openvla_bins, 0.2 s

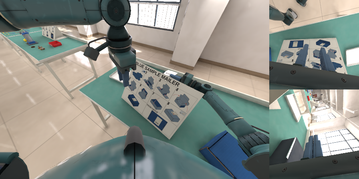R 259 -94 646, -72 -47 51, -2 -72 -70, 0. L -42 -35 355, 0 69 72, -48 -63 60, 30. Base. Head 0 46. Camera 562, 0 -70 -72

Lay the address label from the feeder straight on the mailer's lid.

130 124 120 128 128 128 1 128 128 128 128 128 128 70 128 128 128 128 128
